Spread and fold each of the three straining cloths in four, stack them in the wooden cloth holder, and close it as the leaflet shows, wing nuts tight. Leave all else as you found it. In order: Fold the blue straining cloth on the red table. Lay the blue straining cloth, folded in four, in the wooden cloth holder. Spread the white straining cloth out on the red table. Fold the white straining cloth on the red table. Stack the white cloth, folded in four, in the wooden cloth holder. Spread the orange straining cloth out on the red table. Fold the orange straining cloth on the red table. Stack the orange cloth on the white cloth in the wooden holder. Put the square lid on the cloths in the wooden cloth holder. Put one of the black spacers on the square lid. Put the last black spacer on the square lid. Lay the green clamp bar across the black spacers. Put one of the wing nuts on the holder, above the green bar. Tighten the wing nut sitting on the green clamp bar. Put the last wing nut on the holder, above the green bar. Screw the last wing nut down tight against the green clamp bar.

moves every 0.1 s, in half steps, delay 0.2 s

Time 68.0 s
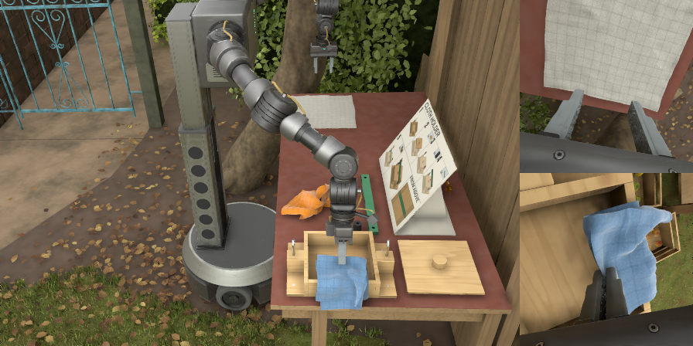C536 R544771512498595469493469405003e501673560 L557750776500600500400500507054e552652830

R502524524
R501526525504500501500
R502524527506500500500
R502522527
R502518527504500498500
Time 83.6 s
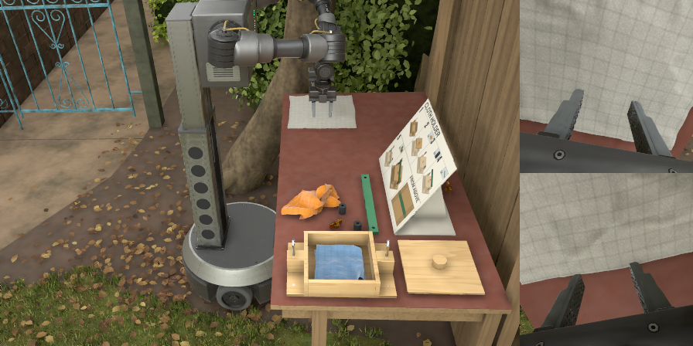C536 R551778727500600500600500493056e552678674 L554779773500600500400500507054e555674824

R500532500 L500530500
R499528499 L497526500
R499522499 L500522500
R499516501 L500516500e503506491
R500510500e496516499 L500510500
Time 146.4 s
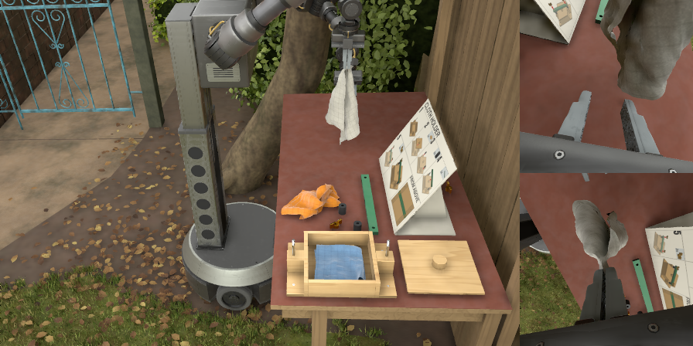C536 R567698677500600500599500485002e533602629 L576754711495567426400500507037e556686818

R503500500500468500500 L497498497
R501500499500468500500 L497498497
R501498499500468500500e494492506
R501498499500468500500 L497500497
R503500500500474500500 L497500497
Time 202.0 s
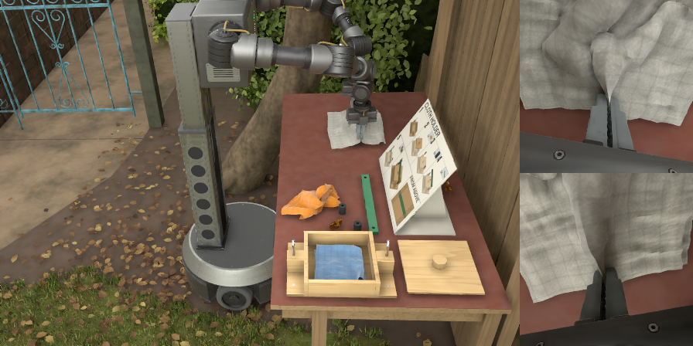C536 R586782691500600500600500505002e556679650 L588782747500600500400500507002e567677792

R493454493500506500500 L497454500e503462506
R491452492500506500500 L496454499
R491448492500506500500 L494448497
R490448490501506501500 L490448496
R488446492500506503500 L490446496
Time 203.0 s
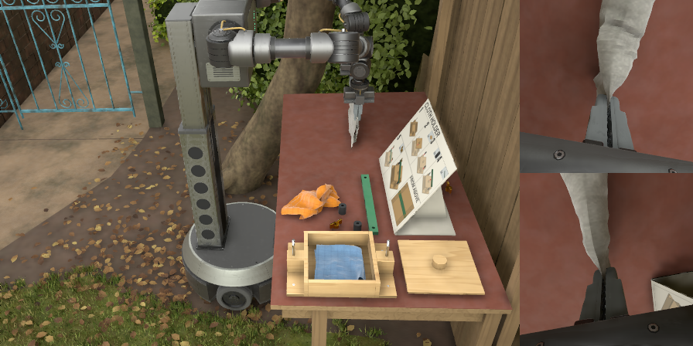C536 R581757687500600500600500494002e557662638 L585757746500600500400500507002e567660797

R470488480500500503500 L471488484500498503500
R460492473500500506500 L461492477500500506500
R450494466499500507500 L448494467500500508500
R441494460500500508500 L441494460500500508500e505498469
R435494458502500510500 L437494456502500510500e506498462
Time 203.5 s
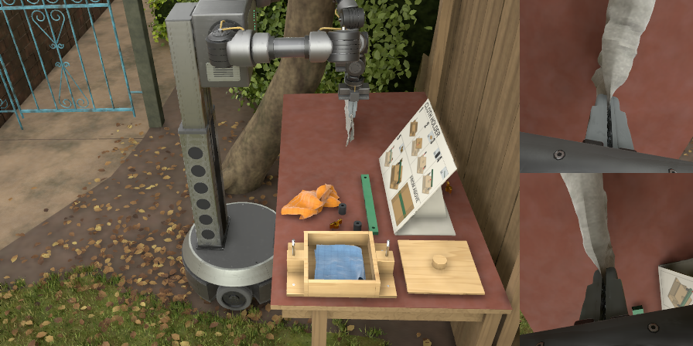C536 R574752683499600500600501493002e556659630 L578752742499600500400499507002e567658795

R432496455500500511500e486494448 L432494455502500510500e507488457
R434496456500500511500e486486456 L432496455502500510500e506482453
R435498461500500511500e488476464 L435498461500500511500e503488459
R438498466500500508500e488480466 L438500466500500511500
R444500469500500508500 L444498469500500508500
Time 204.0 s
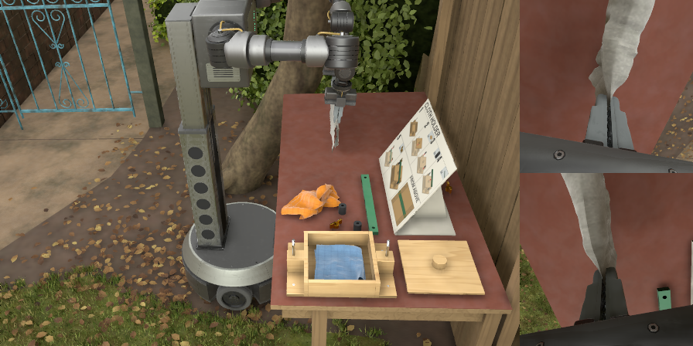C536 R558751672491600501599509494002e553657617 L562751731491600501401491507002e568656785

R448502473500500508500 L447500472500500508500
R450504474500502508500 L450504474500500508500
R451504476500500508500 L453504474500500508500
R451506476500500508500 L451506476500500508500
R453506480500500508500 L451508479499500507500
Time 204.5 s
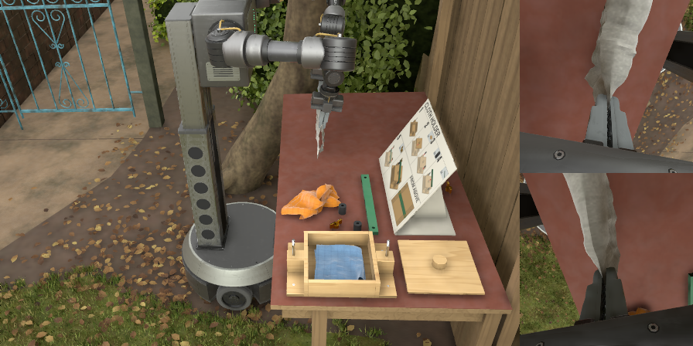C536 R543751664484599501598517493002e550656609 L547751723483598502402483507002e569657777

R456508480500500508500 L457508481500500506500
R464506485 L464506485500500506500
R476506491500500506500 L476506491500500506500
L487504496
R497500500
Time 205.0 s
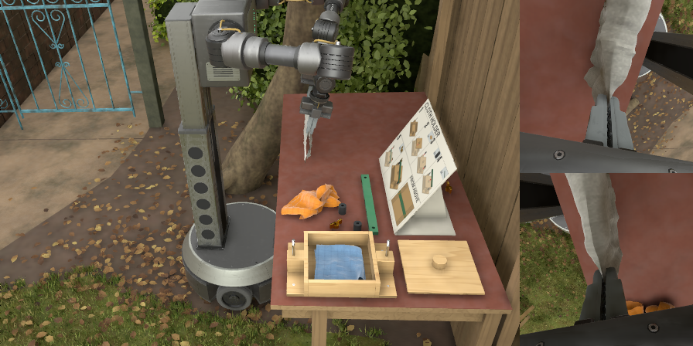C536 R532753659477597502597523494002e547659603 L536753718477597502403477506002e569662770

hold
L500498500
hold
hold
hold
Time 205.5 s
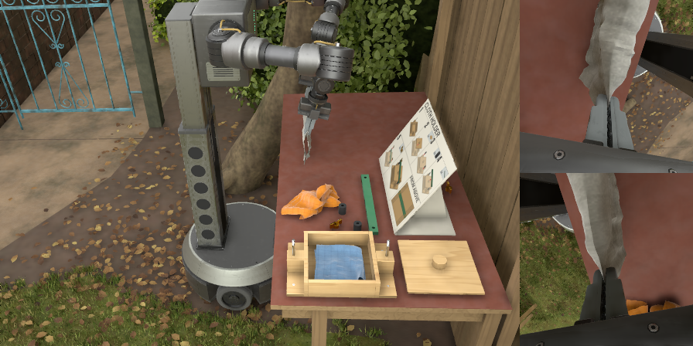C536 R530753658475597502597525493002e547659602 L534753717475597502403475507002e569663770

R500500500
hold
hold
hold
R500510500 L500510500
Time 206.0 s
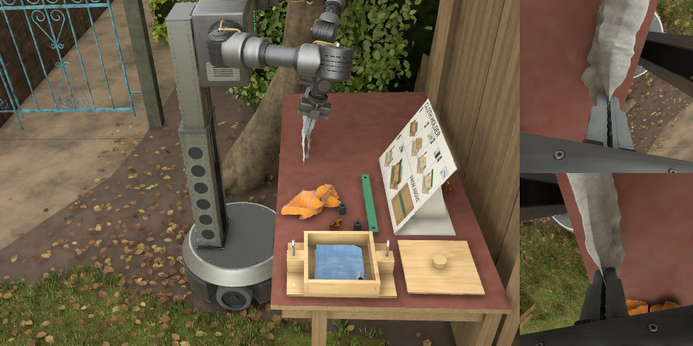C536 R530753658475597502597525493002e547659602 L534753717475597502403475507002e569663770

R500522500 L500522500
R500528500 L500528500
R503526500 L503528500
R511522500 L514522500
R525516499 L524516498
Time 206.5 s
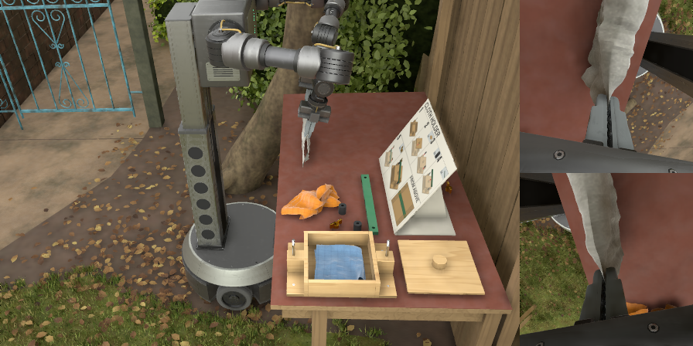C536 R530757658475597502597525493002e547662603 L534757717475597502403475507002e569666769

R537510499 L537510499
R544510497 L542510499e501492499
R544510497e504496507 L544510497e500490497
R541512498e504496510 L540510496e500498497
R538510498 L538510498
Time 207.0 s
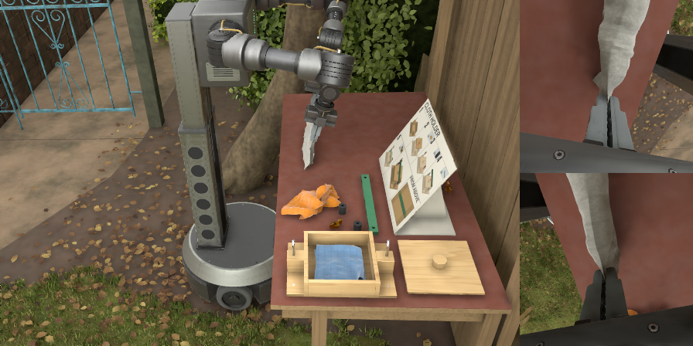C536 R537761658475597502597525493002e547665604 L542761717475597502403475506002e569667770

R537510496 L537512499
R535512498 L537512499
R535514498500500497500 L535514498
R535514498 L535514498
R534514496 L532516498
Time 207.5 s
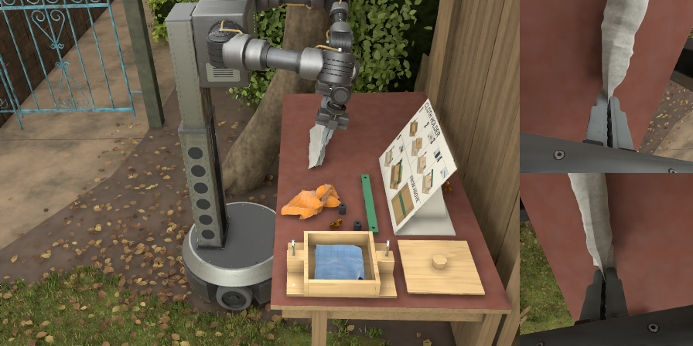C536 R547764657475597502597525493002e549665606 L552764716475597502403475507002e569668769

R531518499 L530518498
R528520499499500501500 L530520498
R528524499500500503500 L530522498500500500500
R530524498 L528524499
R527526498501500501500 L527526498500500503500
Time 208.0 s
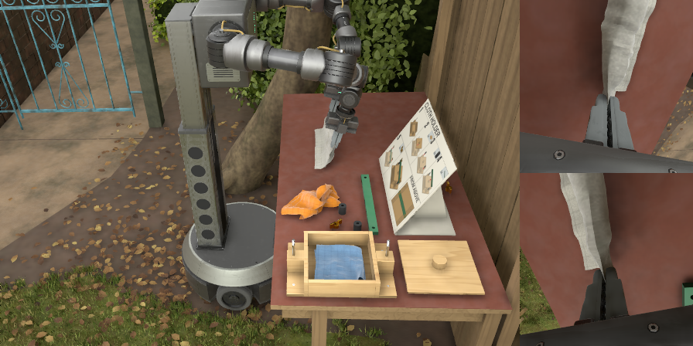C536 R556769656476597502597524493002e550667610 L560769715475597502403475506002e568670766

R527526498500500503500 L527528498
R527528498 L527528498500500503500
R527528498499500501500 L525526499
R524528498500500503500 L525526499500500503500
R525526499 L527526498
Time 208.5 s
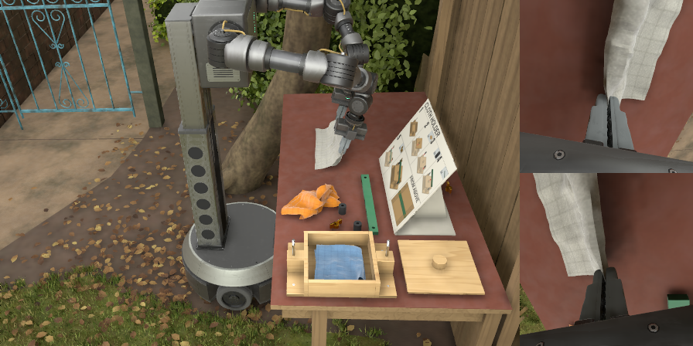C536 R563775656473596502596527494002e552672615 L567776715473596502404473507002e567675762

R527526498 L527528498500500503500
R525526499500500503500 L524526498
R527526498 L525526499
R525526499500500503500 L524526498500500503500
R518520498 L520522499
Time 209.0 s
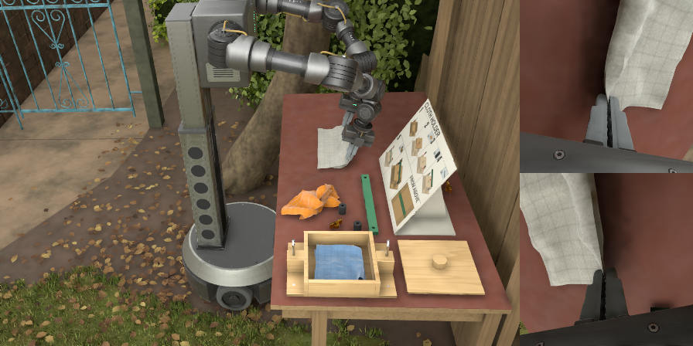C536 R570783655471596502595529494002e553678622 L574783715471596502405471507002e565680755

R513514498 L513514498
R506508500 L506508500
hold
hold
hold
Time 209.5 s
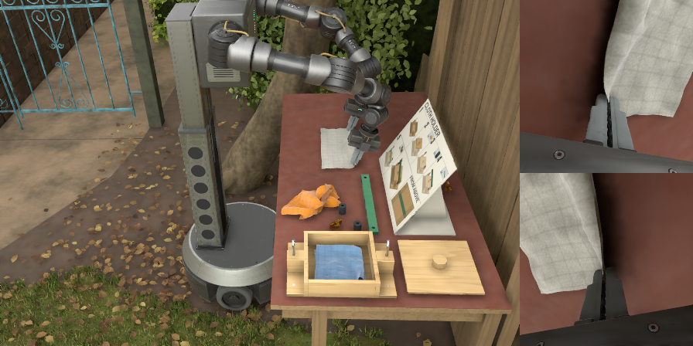C536 R575787655470595502595530494002e554682629 L578787714469595502405469507002e562685749

R503498500500500500517 L503498500500500500517
R504498498499500501528 L504496498501500501528
R506496500 L506496500
R506498500500500500525 L506498500500500500520
R508498500 L507498498
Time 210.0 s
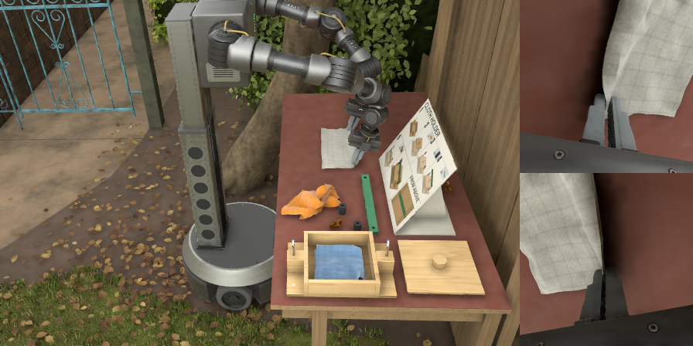C536 R575787655469595502595531494008e554682629 L579787714469595502405469507013e562685748

R508498500 L507498498
R508496500 L508498500
R506496500500500500505 L508496500500500500504
R506492500500500497500 L506492500500500497500
R506488500500500494500 L506488500500500494503
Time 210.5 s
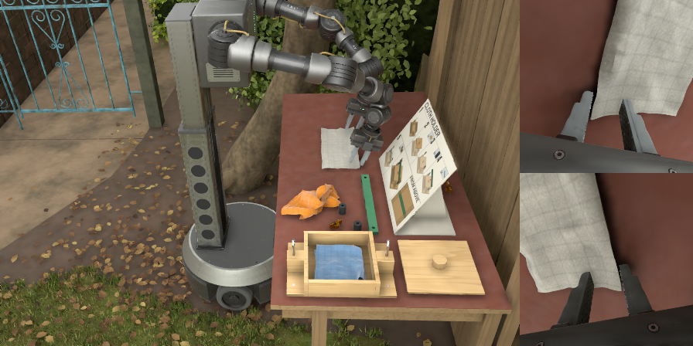C536 R577787655469595502595531494033e554682631 L581787714469595503405469507033e561685746

R504480498500500492500 L504482501500500492500
R501474499500500489505 L501476501500500489500
R497468500500500486500 L497466500498500484500
R493462502500500483500 L494460500498500482505
R490452502498500479500 L490452499498500479500
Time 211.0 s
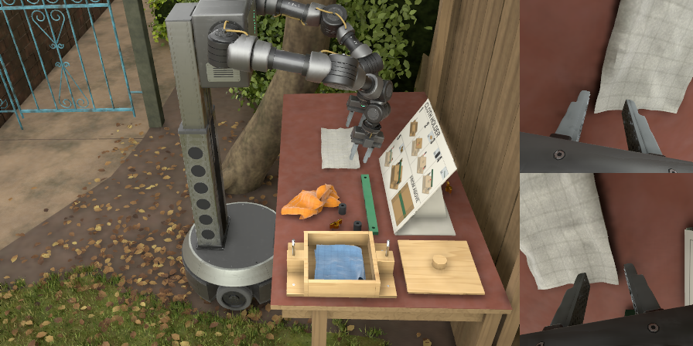C536 R578783655475597502597525494043e554678626 L582783714475597502404474507040e564681750

R487450502499500477500 L487450499498500479500
R492466500500500486500 L492466500498500487500
R496486499500500494503 L496488502498500496500
R500500500 L500500500500500500500
hold
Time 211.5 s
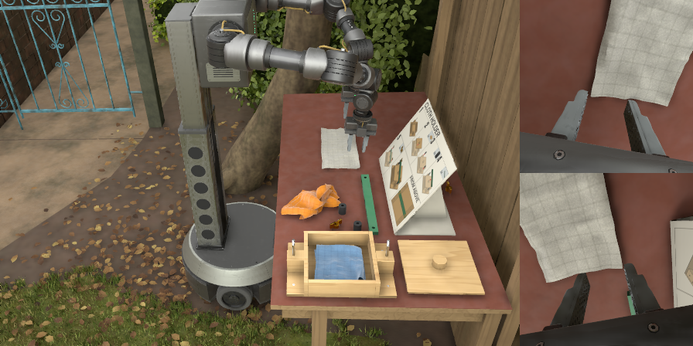C536 R576772655491600501599509493043e552668614 L580772714491600501401491507045e568671763

hold
hold
hold
hold
R497498506500508500500 L499498507
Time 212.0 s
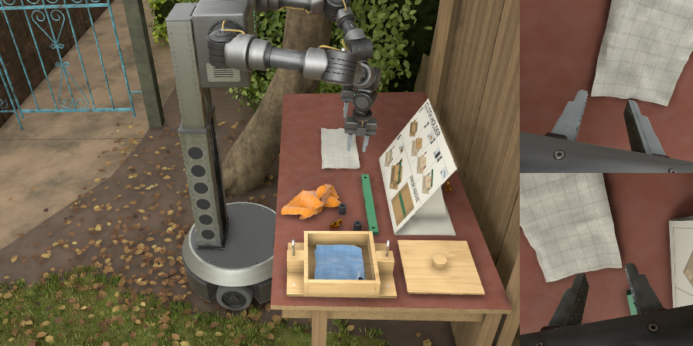C536 R576772655492600501599508493046e552668614 L580772714491600501401491507045e568671763

R496494513497518500500 L496492513
R493490519497526500500 L493486521500500497500
R492486523497532497500 L491482524
R489486523497536497500 L492482528
R491486524499536499503 L491482527
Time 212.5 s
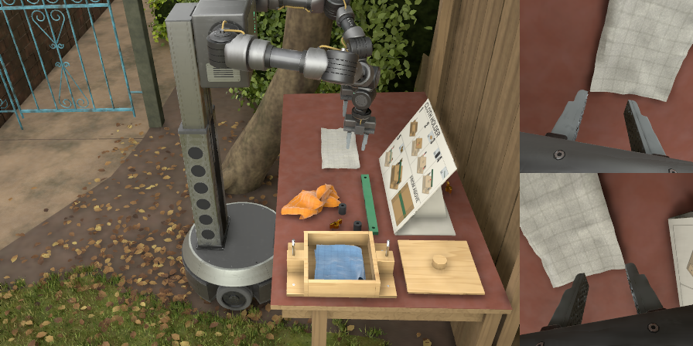C536 R575771657492600501598508482046e552668615 L579771716492600501401492507045e568670766

R489486523497536500500 L492482528500500497500
R491486524497536497500 L492482526
R489486526497536497500 L494480527
R491486527499536499500 L491480527
R491486524499536499500 L491482527500500497500
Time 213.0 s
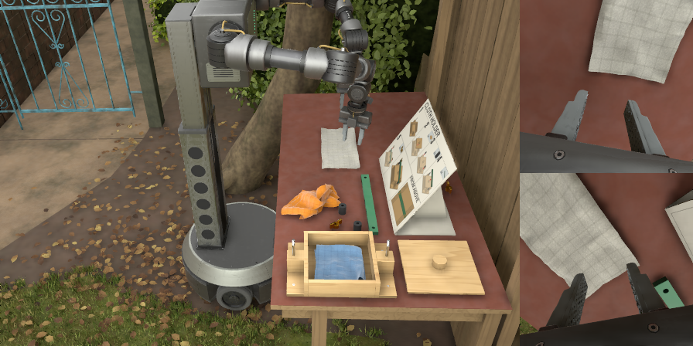C536 R573767663494600500587506452049e552669616 L577766723494600501400494507045e569666774

R492486523499536499500 L491484527
R492486523499536499503 L492482526
R491484524499536499500e506492517 L494482527
R489486526499536499500 L492482528500500497500
R491484524499536499500 L491482527
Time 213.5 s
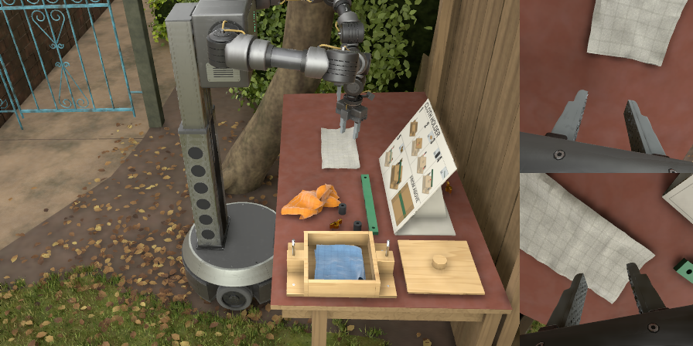C536 R571764669496600501567504426049e553669618 L575761730496600500400496507045e569662783

R491486524499536499500e506492517 L491482527
R492486523497534497500e508478521 L492482526e496480524
R489486523499536499500e508482521 L491482527501500499500
R491484524499536499503e503490517 L492480526500500497500
R489486523499536499500 L491482527
